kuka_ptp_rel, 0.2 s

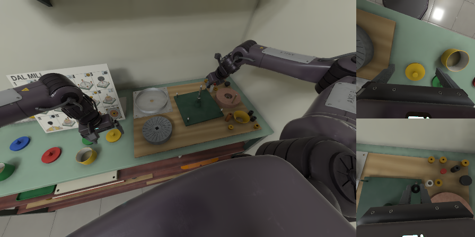R joints 111 76 -120 91 -51 -3 -75, 581 -465 966, 50 0 -87, 0 -100 0, 22. L joints 104 35 -112 99 -75 9 153, 488 152 940, 0 0 -100, 0 100 0, 110. Torso joints 740. Base. Head -25 54. Camera 122 -33 1440, 52 -25 -82, -43 -90 0

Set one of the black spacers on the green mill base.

R: PTP_REL {A1 -0.95, A2 -1.96, A3 0.12, A4 -2.21, A5 0.77, A6 0.85, A7 0.19}
R: GRIP(0.0)
L: PTP_REL {A1 -0.01, A2 -0.01, A3 -0.02, A4 -0.07, A5 0.02, A6 0.02, A7 -0.05}
